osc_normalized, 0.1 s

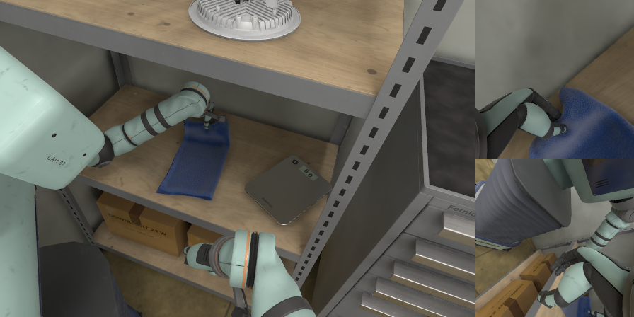R 417 -21 155, 29 19 -94, -74 67 -9, 41, tips 12 13 104, 18 66 105, 3 66 106. L 591 445 73, 3 3 -100, -56 -83 -4, 5, tips 12 -28 105, 17 -45 106, 4 -45 106. Camera 325 -264 752, 32 59 -74, 91 -42 6

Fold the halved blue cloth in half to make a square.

[0.000, 0.000, 0.000, 0.000, 0.000, 0.000, -0.01, 0.000, 0.000, 0.000, 0.000, 0.000, 0.000, 0.000, 0.000, 0.000, -0.057, -0.071, 0.043, 0.032, -0.020, -0.001, 1.00, 0.000, 0.000, 0.000, 0.000, 0.000, 0.000, 0.000, 0.000, 0.000]
